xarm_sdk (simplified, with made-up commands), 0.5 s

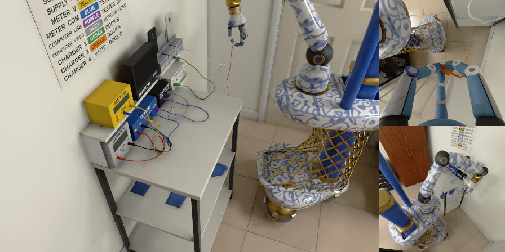R 398 -199 997, -24 24 -94, 65 -68 -34, 12, tips 0 -11 144, 15 7 146, -13 5 146. Base. Camera 467 1266 1749, 11 -73 -67, -99 -11 -4
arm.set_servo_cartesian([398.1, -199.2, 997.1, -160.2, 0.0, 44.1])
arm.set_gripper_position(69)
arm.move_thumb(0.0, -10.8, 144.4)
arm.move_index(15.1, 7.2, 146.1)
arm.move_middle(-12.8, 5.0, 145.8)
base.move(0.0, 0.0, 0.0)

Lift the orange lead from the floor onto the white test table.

arm.set_servo_cartesian([398.0, -199.1, 1016.5, -160.2, 0.0, 44.1])
arm.set_gripper_position(0)
arm.move_thumb(0.0, -10.3, 143.8)
arm.move_index(8.0, 4.6, 143.1)
arm.move_middle(-6.1, 3.7, 142.6)
base.move(0.0, -0.1, 0.0)
